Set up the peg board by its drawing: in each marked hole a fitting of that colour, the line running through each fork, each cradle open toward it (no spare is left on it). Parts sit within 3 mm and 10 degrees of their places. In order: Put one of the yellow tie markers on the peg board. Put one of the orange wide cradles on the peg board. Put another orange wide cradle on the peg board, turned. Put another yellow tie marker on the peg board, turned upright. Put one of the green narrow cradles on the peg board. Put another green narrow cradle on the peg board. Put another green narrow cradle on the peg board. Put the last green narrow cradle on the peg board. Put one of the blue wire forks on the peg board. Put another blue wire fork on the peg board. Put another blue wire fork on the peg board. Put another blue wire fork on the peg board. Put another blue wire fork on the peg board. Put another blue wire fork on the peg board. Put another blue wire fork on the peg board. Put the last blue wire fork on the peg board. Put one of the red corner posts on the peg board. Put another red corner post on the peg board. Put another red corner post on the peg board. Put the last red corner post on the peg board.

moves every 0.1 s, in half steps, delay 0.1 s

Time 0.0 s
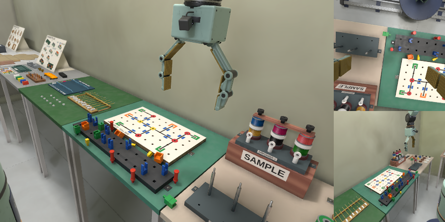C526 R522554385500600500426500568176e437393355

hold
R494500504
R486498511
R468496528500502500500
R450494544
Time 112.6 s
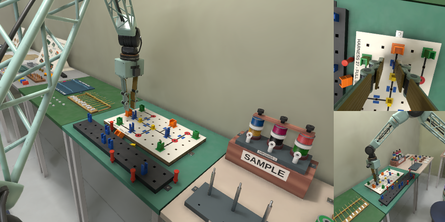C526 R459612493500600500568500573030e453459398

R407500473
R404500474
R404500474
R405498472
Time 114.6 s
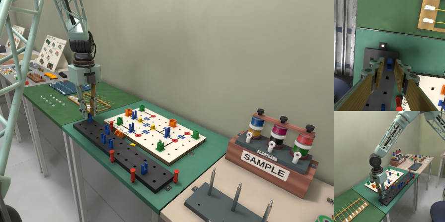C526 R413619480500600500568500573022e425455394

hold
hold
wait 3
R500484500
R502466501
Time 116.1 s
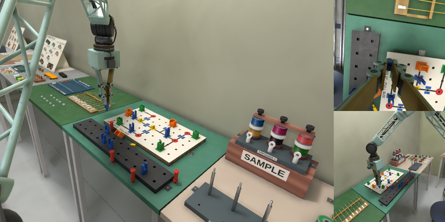C526 R437602486498600500568501573011e440449389

R613502525
R613500525
R613502527
R611502526
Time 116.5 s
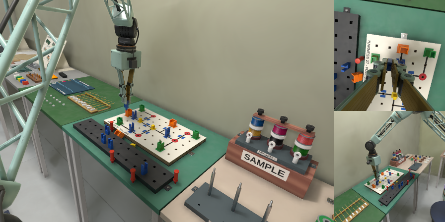C526 R461602491499600499568501573011e452453393

R599502523
R580502517
R549514512
R522526505
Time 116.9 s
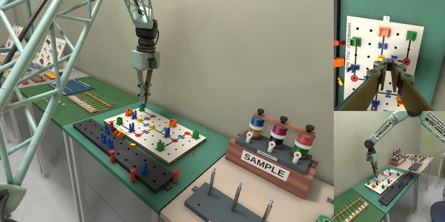C526 R481602496498600499568502573011e464458396

R504544502
R500556500
R498552499
R498534499
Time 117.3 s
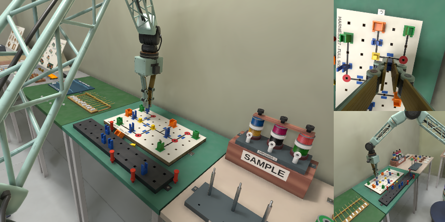C526 R484610496500600499568501573011e465462399

R498512499
R499506502
hold
hold
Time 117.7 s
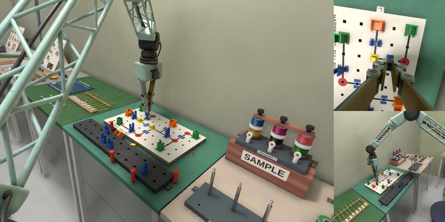C526 R484615496500600500568500573011e466464401

hold
R500504500
R500510500
R500512500
R500512500
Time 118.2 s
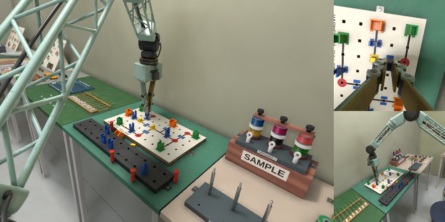C526 R484616497500600500568500573011e466465401

R500510500
R500514500
R500516500
R500516500
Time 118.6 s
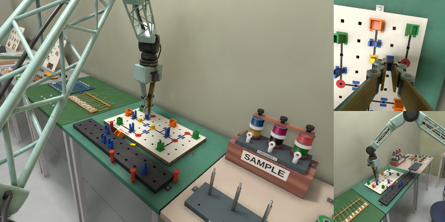C526 R484618496500600500568500573011e466465402

R500518500
R500518500
R500510500
R500502500
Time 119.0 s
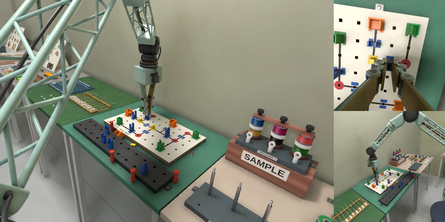C526 R484620497500600500568500573011e466466402

R500498500
hold
hold
R498498499500500500513
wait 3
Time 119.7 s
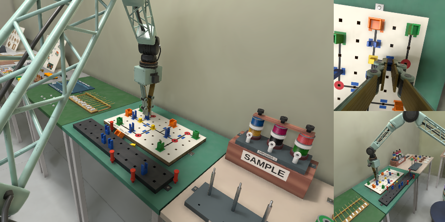C526 R484620497500600500568500573011e466466402

hold
hold
hold
hold
R502488501
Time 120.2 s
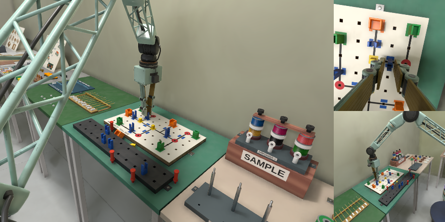C526 R484619496500600500568500573024e466466402

R502474501
R500462500
R497464497
R490476489
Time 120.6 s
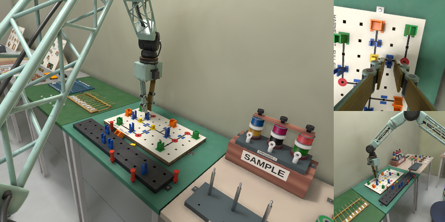C526 R484613496500600500568500573024e465463400

R479490478
R459500458
R441502440
R430498430
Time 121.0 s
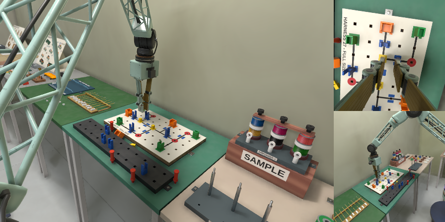C526 R478612490500600500568500573024e463459397

R427498427
R425498426
R426498424
R426500424
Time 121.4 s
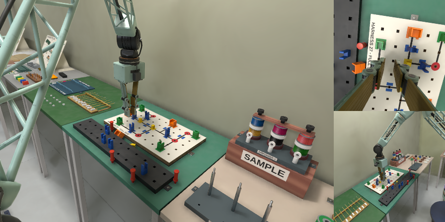C526 R463612475501600501568498573024e454448388

R428500425
R429500428
R433500434
R450504450
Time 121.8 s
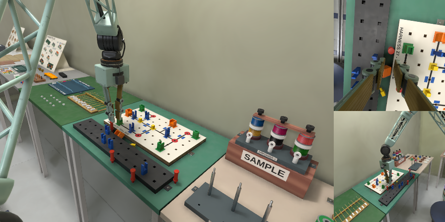C526 R446612458501600502568498573024e443439378

R469508467
R487524486
R495536496
R499536502
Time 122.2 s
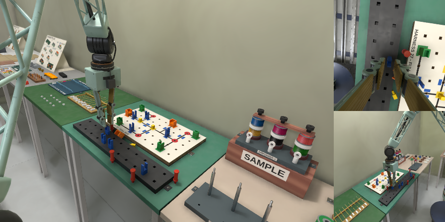C526 R442615453501600501568499573024e441438377

R500524500
R500510500
hold
hold
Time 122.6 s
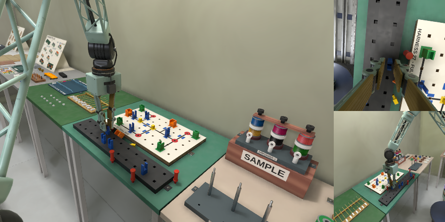C526 R442619453500600500568500573024e441441381

hold
R500500500500500500476
hold
hold
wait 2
